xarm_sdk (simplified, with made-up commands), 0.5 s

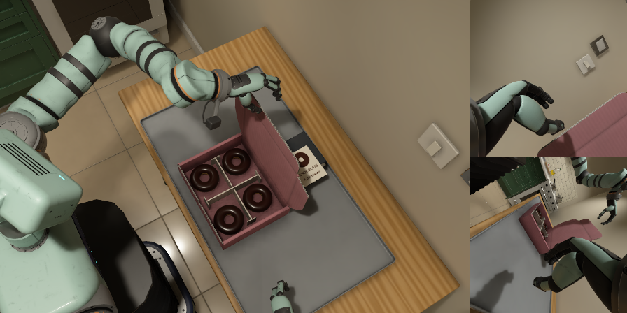R 423 -322 126, 44 14 -89, 15 96 23, 36, tips 12 15 104, 17 63 106, 3 64 105. L 569 36 367, 41 -27 -87, -91 0 -42, 36, tips 13 -15 105, 18 -64 105, 3 -64 105. Base. Camera 247 -359 1192, 22 35 -91, 87 -50 1
right.set_servo_cartesian([422.8, -321.9, 126.3, 165.7, 23.4, 165.1])
right.set_gripper_position(375)
right.move_thumb(12.2, 15.3, 104.5)
right.move_index(17.5, 63.2, 105.5)
right.move_middle(3.4, 63.7, 105.2)
left.set_servo_cartesian([569.3, 36.0, 367.3, -154.1, -13.8, -96.8])
left.set_gripper_position(379)
left.move_thumb(12.9, -15.1, 104.7)
left.move_index(17.9, -63.6, 105.4)
left.move_middle(3.1, -63.7, 105.4)
base.move(0.0, 0.0, 0.0)

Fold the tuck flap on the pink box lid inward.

right.set_servo_cartesian([422.4, -323.1, 125.9, 165.6, 23.4, 165.0])
right.set_gripper_position(377)
right.move_thumb(12.4, 14.9, 104.5)
right.move_index(17.4, 63.0, 105.5)
right.move_middle(3.4, 63.2, 105.1)
left.set_servo_cartesian([568.8, 36.1, 327.1, -154.0, -13.7, -96.9])
left.set_gripper_position(380)
left.move_thumb(13.0, -14.5, 104.7)
